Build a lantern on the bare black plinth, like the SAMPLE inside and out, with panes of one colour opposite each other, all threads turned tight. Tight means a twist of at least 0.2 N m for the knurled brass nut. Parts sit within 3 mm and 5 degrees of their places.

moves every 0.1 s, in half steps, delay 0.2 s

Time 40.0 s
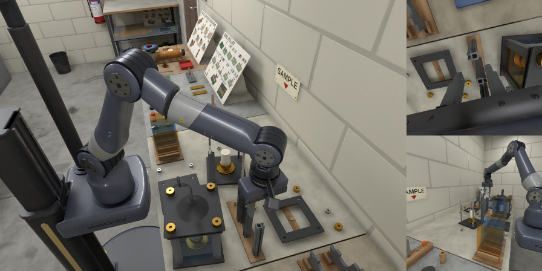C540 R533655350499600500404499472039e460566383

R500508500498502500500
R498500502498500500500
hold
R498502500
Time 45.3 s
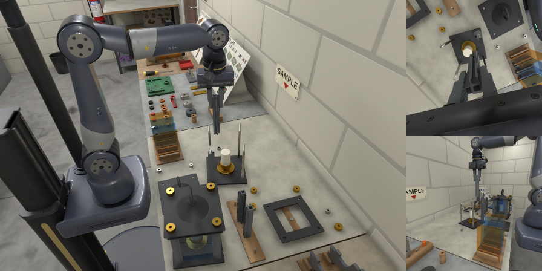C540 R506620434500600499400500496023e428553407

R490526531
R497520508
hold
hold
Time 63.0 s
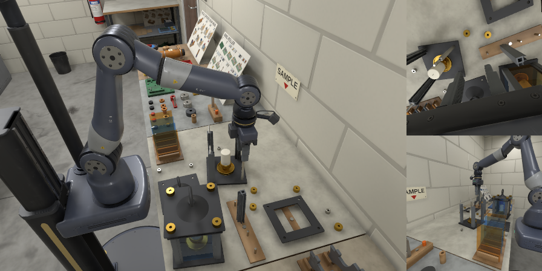C540 R527649398500600500517500401039e449559401

R493542423498492500500
R496546464
R499538490
hold
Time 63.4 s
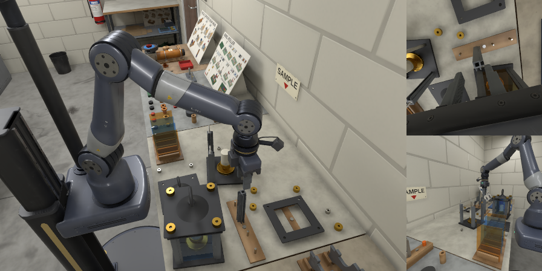C540 R525654376500600500524500403039e451560393

R500502500500500500500
hold
hold
hold
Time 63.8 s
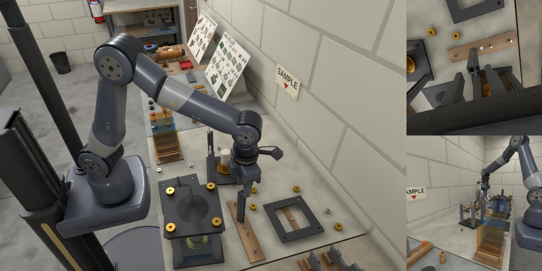C540 R525659375500600499525499403039e454561392

hold
R500500502
R500500504
hold
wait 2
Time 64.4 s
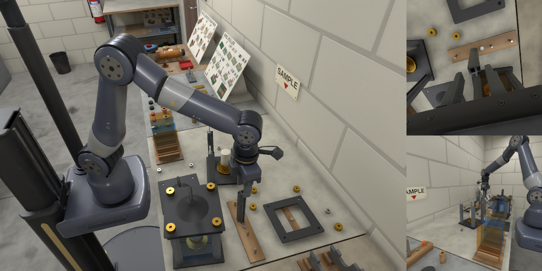C540 R525659375500600499525500403039e454561393

R498520500
R498540498
R498546498
R498542500
R498538500
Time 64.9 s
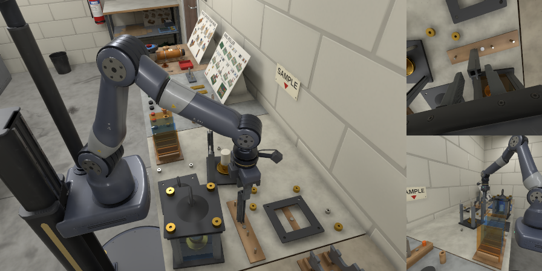C540 R525664375500600500525500403039e456562392

R500534500
R500520500
hold
R498498500
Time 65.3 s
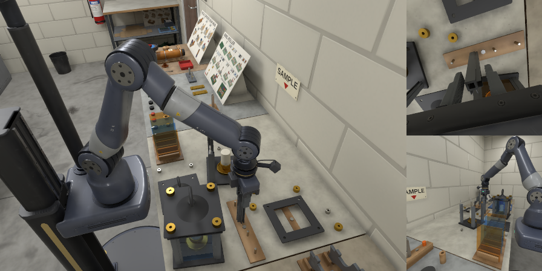C540 R525671375500600500525500403039e460564391

hold
R498498500500500500461
hold
hold
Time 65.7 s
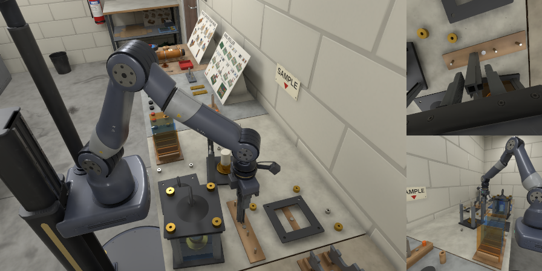C540 R525673375500600500525500403039e460565391

hold
hold
hold
R500496500
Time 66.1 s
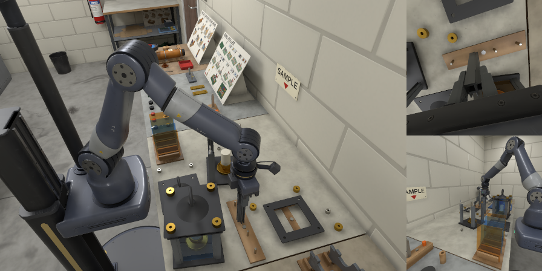C540 R525673375500600500525500403023e460565391

R500476500
R500452500
R498436500500502500500
R498430500500508500500
R500412502500530500500
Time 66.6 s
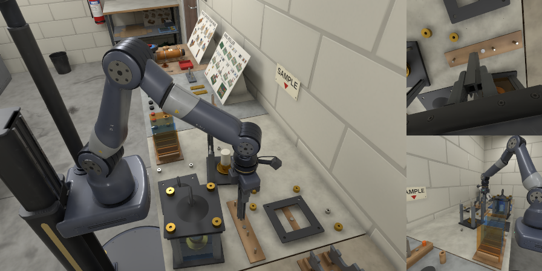C540 R525667375500600500524500403023e458563392

R501398512500554500500
R503400540500576500500
R507412573500588500500
R510422595500594500500
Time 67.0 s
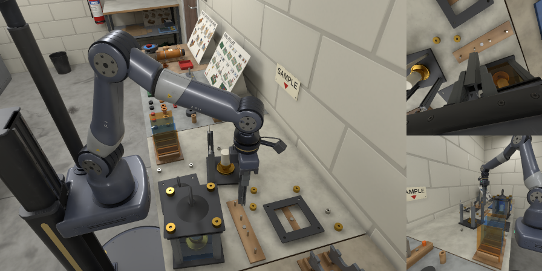C540 R526647377500600499495499400023e450559394

R511432603500596498500
R511436605500596498500
R511436607502596500500
R509442599502592500500
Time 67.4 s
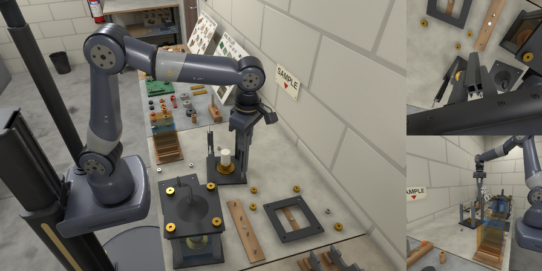C540 R528631398500600499431499428023e446557400

R510452591500586500500
R506484559500566500500
R502514526502544498500
R500516506502522498500
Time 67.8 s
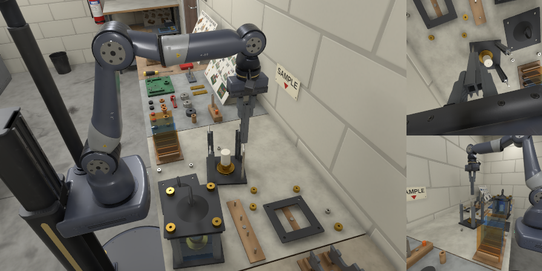C540 R530620419499600499401499485023e447558406

R498502500500506500500
hold
hold
hold
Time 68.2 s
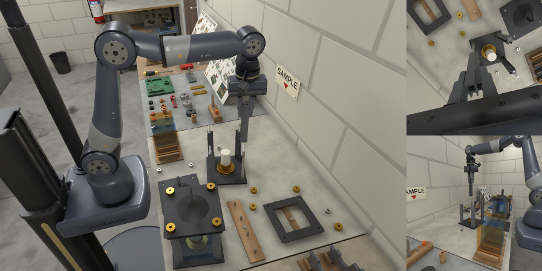C540 R530623421500600499400500500023e448558407

hold
R498498496
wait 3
R498508500
R498518500
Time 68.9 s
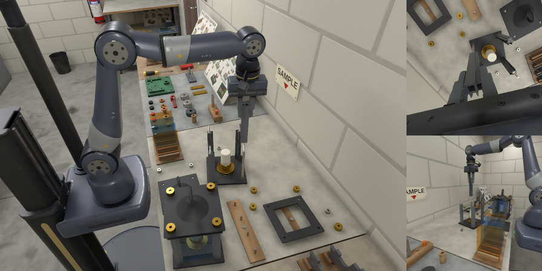C540 R530623420500600499400500500023e448558407

R496520500
R498514500
hold
R498500498
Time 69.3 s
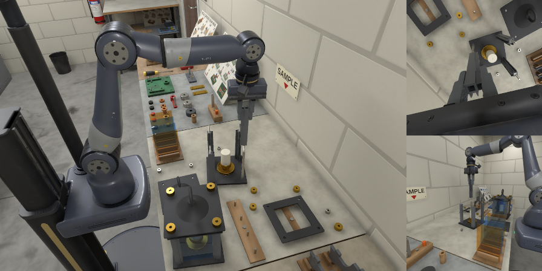C540 R530627420500600499400500499023e448558407

hold
hold
R498522498
R498552500
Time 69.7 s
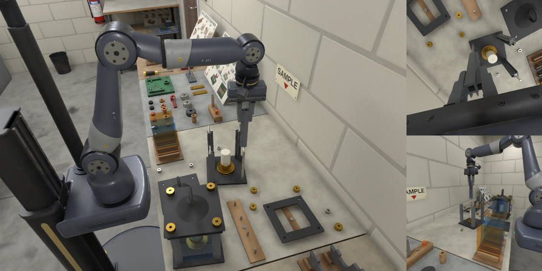C540 R530628420500600499400500499023e448558407

R498574500
R498584498
R498588498
R498588498
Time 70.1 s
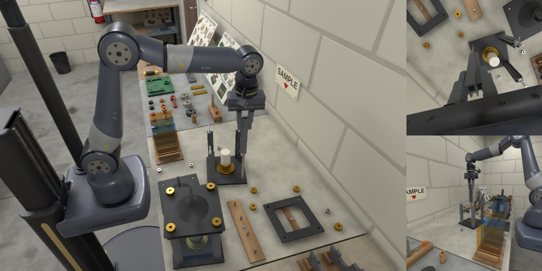C540 R530638420500600499400500499023e450559408

R498588498
R498584498
R496572498
R496552498
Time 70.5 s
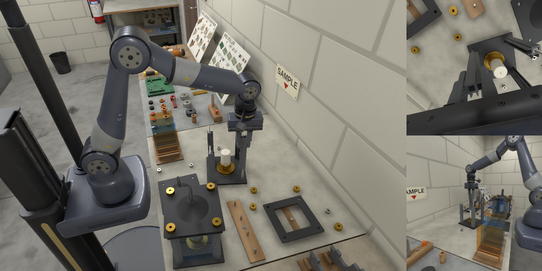C540 R531658420500600500400500499023e457562409

R498532498
R498518498
R498506498
hold
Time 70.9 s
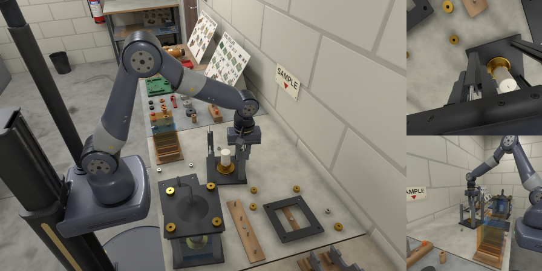C540 R531671420500600500400500499023e462565410

hold
R498502498500500500510
hold
hold
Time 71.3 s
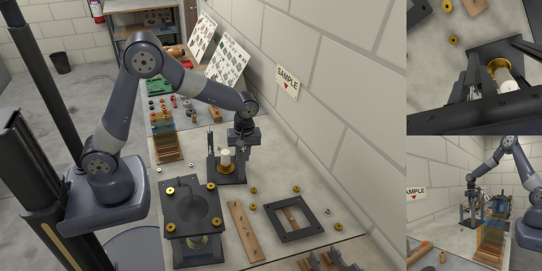C540 R531672420500600500400500499023e463566410

hold
R498486500
R498462500
R498442500
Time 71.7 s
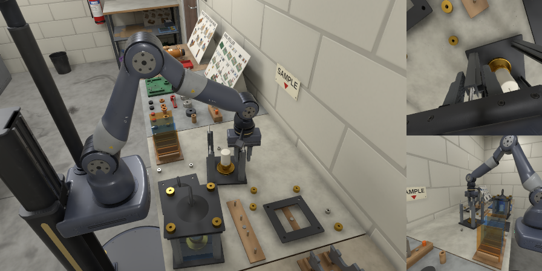C540 R530672420500600499400500499033e463566410

R500434500
R500430500
R498428498
R477440508500486500500
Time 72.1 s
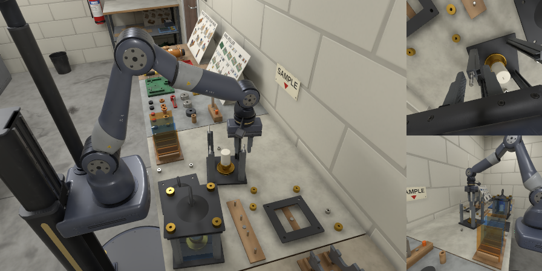C540 R530660420500600499400500499033e458563409

R444462526500462500500
R411482540500440500500
R392498549500426500500
R384506554500420500500
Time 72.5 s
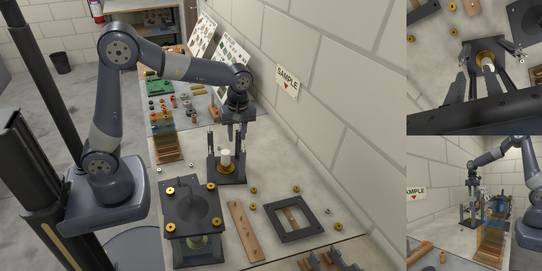C540 R522649424500600499402500480033e449559409

R384510554500420502500
R382512554500418502500
R384512554500420502500
R384510554502420502500
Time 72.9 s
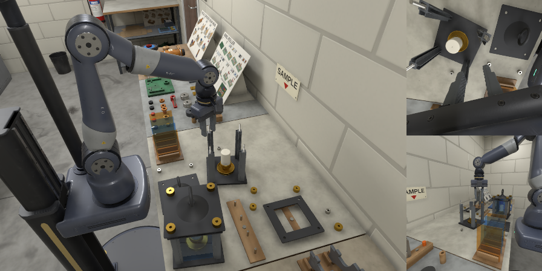C540 R497651436501600499431500428033e431553408

R382510556502416502500
R384512554500418502500
R388514553500424502500
R411520542502438502500
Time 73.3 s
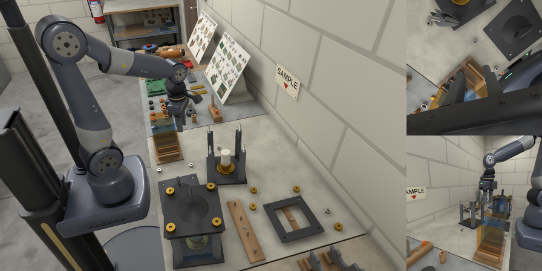C540 R472654448501600499485499401033e417552404

R448532523502464502500
R479532509502486502500
R494516504
hold
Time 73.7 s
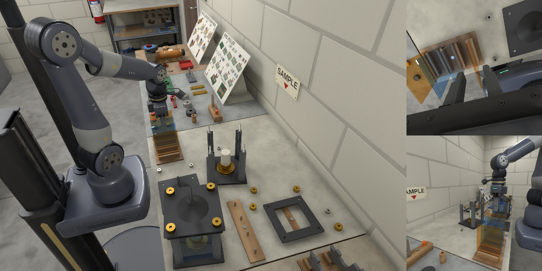C540 R456659455501600499523499403033e414552402

R500498500500500500500
hold
R502500498
R502510496500500500491
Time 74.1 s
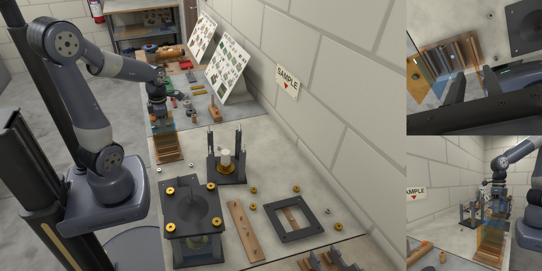C540 R456660456500600499524499403033e415552403

R502526496
R502538496
R500540496
R500536498
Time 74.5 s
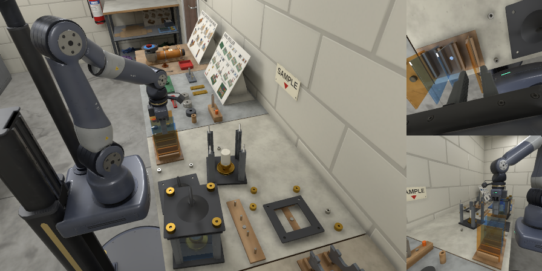C540 R456664455500600499524499403024e416552404

R500532498502500500500
R500524498
hold
R500502498
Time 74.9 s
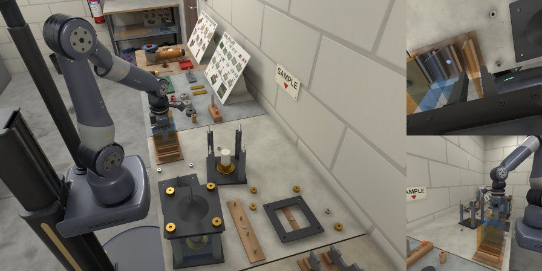C540 R456672455500600500524500403024e420552410

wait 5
R502500500
hold
hold
R500498498
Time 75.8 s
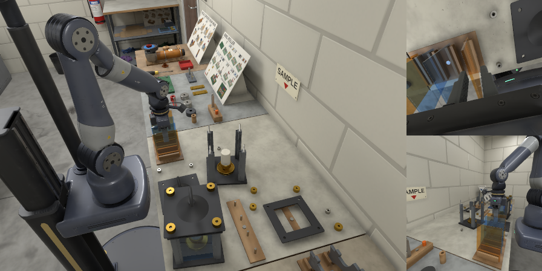C540 R457673455500600500524500403024e421552411

R500498498500500500476
hold
hold
hold
hold
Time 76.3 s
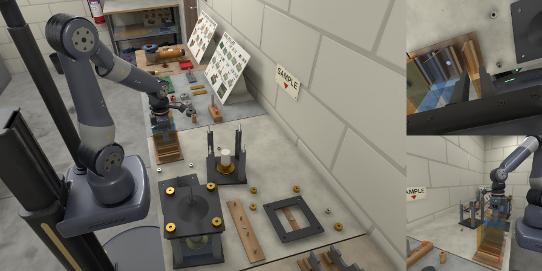C540 R457672455500600500524500403015e421552411

hold
R500496496
R500478496
R502454496
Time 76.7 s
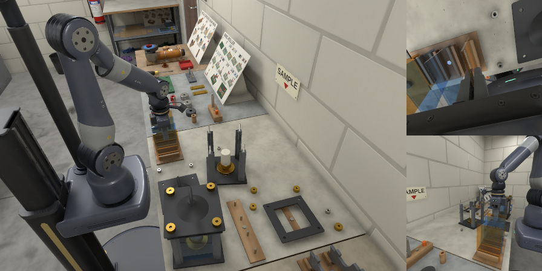C540 R457672456500600501524501403004e421552411

R508436499
R520428505498504500500
R551426521500506500500
R580432535500508500500
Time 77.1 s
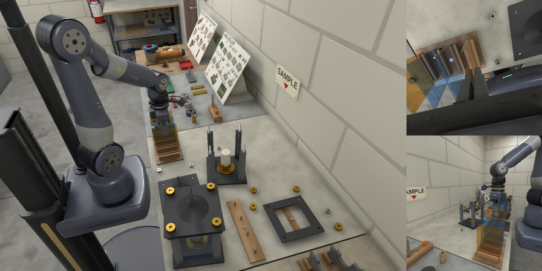C540 R457664455500600500524500403004e417552405

R591436540500508500500
R594436536500508500500
R599432523500508498500
R598430505500508498500
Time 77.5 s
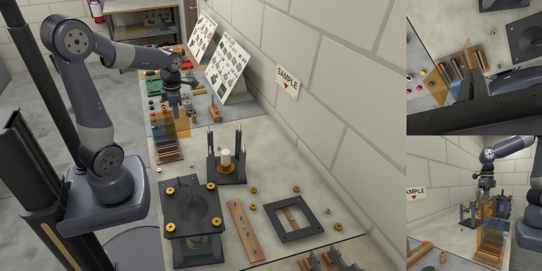C540 R472649462500600499518500402004e421552408

R597428485500510500500
R592432468500510500500
R589434454500508498500
R586440444500508498500
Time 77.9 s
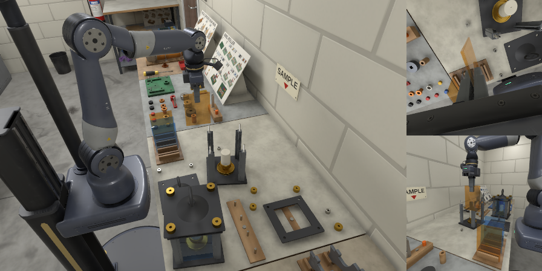C540 R493633464499600499512499401004e430554414

R576480445500510498500
R563520452500510500500
R536540472500508500500
R511540491
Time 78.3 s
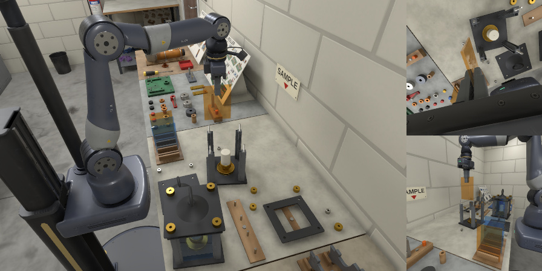C540 R512623453500600500505500400004e438556415

R498524498
hold
hold
hold
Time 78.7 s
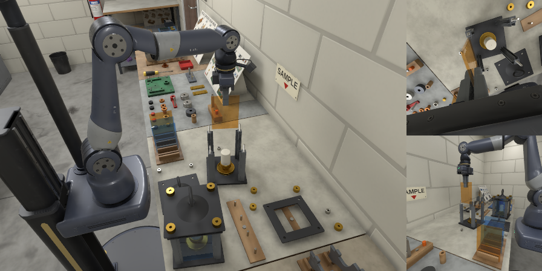C540 R517630450500600500501500400004e442557415

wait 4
R496510498500502500500
R494520498
R496520498500500498500
R498514498
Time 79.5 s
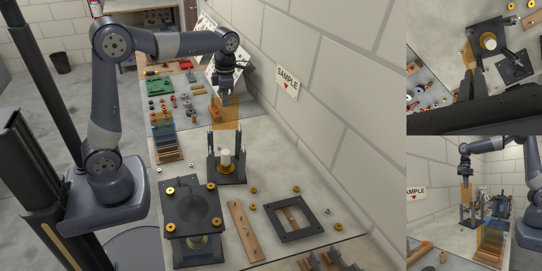C540 R516632450500600500500500400004e442557415

R498508498
hold
hold
hold
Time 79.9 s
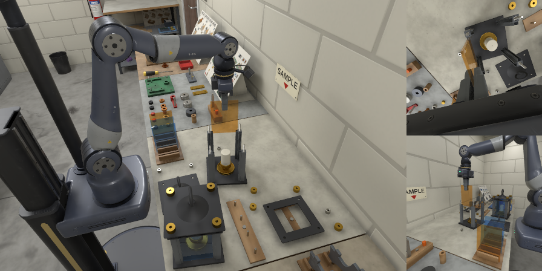C540 R516635450501600500501500400004e442557415

R500518500
R500542500
R498562498
R498572498
R498578498
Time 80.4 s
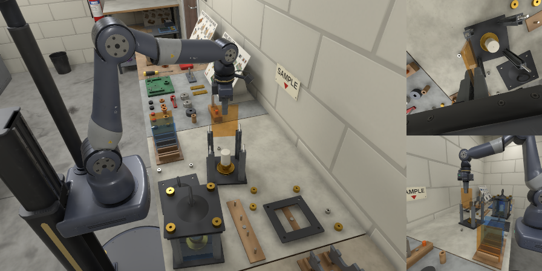C540 R516642450500600500501500400004e444558416

R498576498
R498576498
R500570498
R500554498
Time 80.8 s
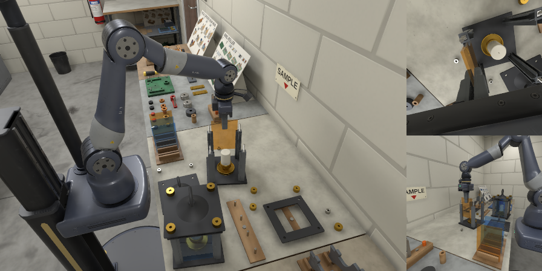C540 R516659450500600500501500400004e449560418

R498534498
R498520498
R498514498
hold
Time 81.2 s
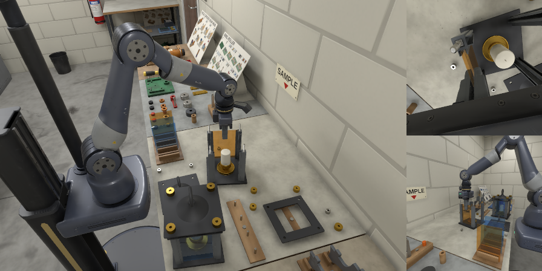C540 R517670450500600500501500400004e454563421

R498502498
hold
hold
R498502498500500500520
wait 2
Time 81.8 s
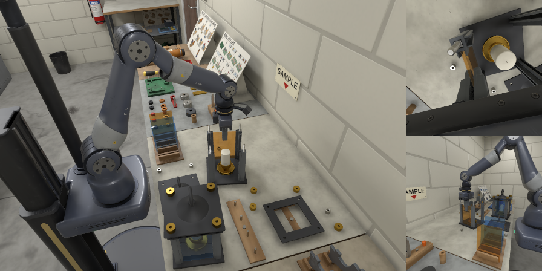C540 R516671450500600500501500400004e455563421

hold
hold
hold
R500488500
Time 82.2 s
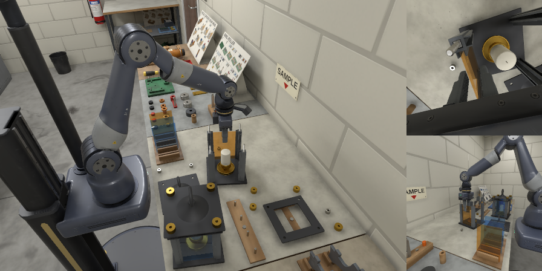C540 R516672450500600500501500400024e455563421

R500468500
R498448498
R498436498
R492426501500498500500
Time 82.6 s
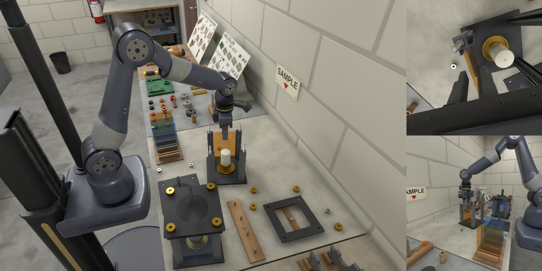C540 R516667450500600500501500400024e454563421

R481412511500494500500
R456426525500492500500
R425468543500492500500
R404500556500492502500
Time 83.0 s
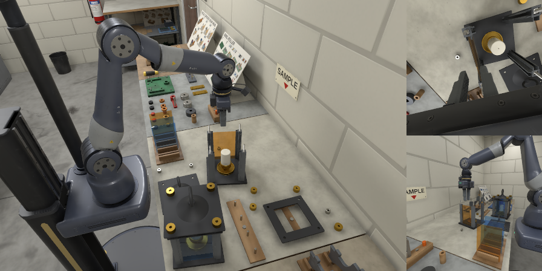C540 R513650452501600500503500400024e446559417

R398510561500490502500
R398510561500492500500
R396512559500492500500
R398512559500492502500
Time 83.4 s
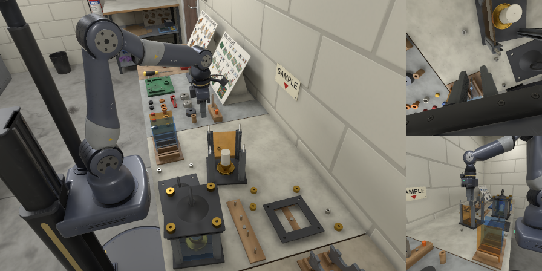C540 R496649462500600499509499400024e435555417

R398512559500492502500
R398512559502492500500
R398512561502490500500
R400514559502490502500
